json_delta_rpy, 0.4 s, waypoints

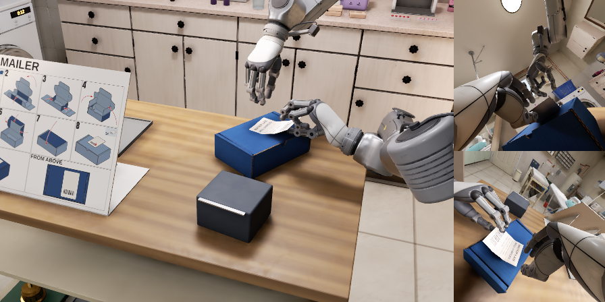R 731 -206 932, 0 0 -100, 34 94 0, 24, tips 15 31 134, 25 71 135, 7 71 135, -11 43 72. L 649 -130 906, 86 -24 -44, -43 12 -90, 19, tips 16 -33 135, 25 -68 135, 6 -69 135, -11 -43 71. Base. Camera 505 858 1410, 25 -82 -51, -95 -30 1

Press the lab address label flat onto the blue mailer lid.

{"right": {"position": {"x": 24.6, "y": 47.1, "z": -30.1}, "rotation": {"roll": 0.4, "pitch": 0.4, "yaw": -1.7}, "thumb": {"thumb_x": -0.1, "thumb_y": 0.2, "thumb_z": 0.0}, "index": {"index_x": 0.0, "index_y": 0.7, "index_z": 0.1}, "middle": {"middle_x": 0.0, "middle_y": 0.3, "middle_z": 0.7}, "ring": {"ring_x": 0.0, "ring_y": 0.1, "ring_z": -0.6}}, "left": {"position": {"x": 3.9, "y": 0.4, "z": -2.3}, "rotation": {"roll": -0.1, "pitch": 0.1, "yaw": 0.0}, "grip": 0.02, "thumb": {"thumb_x": 1.8, "thumb_y": -9.8, "thumb_z": 0.0}, "index": {"index_x": 0.0, "index_y": 8.0, "index_z": 0.0}, "middle": {"middle_x": 0.0, "middle_y": 8.6, "middle_z": 0.0}, "ring": {"ring_x": 0.0, "ring_y": 0.0, "ring_z": 0.1}}}
